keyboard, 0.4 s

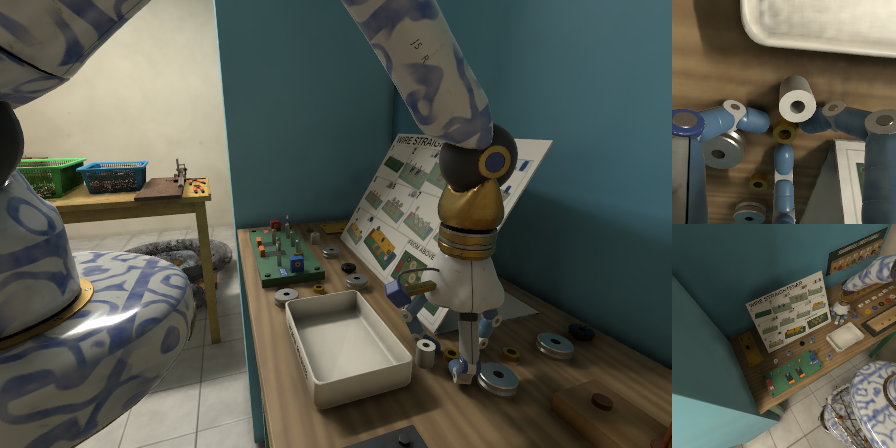R 148 281 337, 1 100 1, 10 -1 99, 29, tips 0 -22 132, 19 11 132, -20 11 132. Base. Camera 280, 0 29 96, 100 -1 0

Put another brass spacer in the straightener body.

> x8 thumb 0 5 0 index -4 -2 0 middle 3 -2 1
